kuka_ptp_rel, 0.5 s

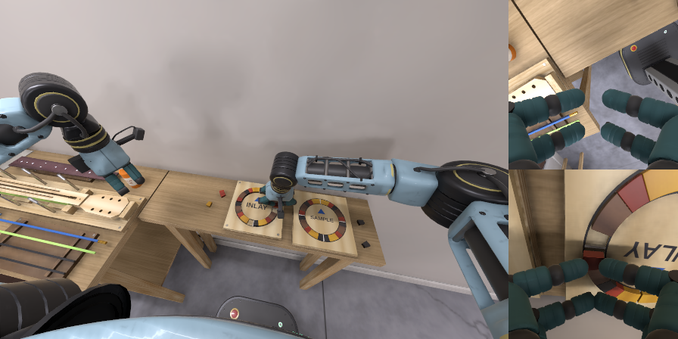R joints 86 19 -103 100 72 -74 -13, 457 -6 26, 21 3 -98, -13 99 0, 8, tips 19 -12 109, 19 13 109, -19 7 109, -19 -5 109. L joints 106 95 -88 129 -80 105 -84, 330 369 201, 0 0 -100, -49 -87 0, 13, tips 19 15 109, 19 -15 109, -19 -15 109, -19 15 109. Torso joints 731. Base. Camera 130 15 549, 65 11 -75, 17 -98 0

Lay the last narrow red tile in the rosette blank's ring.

R: PTP_REL {A1 -0.49, A2 -0.20, A3 -0.27, A4 -0.38, A5 -0.48, A6 0.36, A7 0.04}
R: GRIP(0.0)
L: GRIP(13.1)
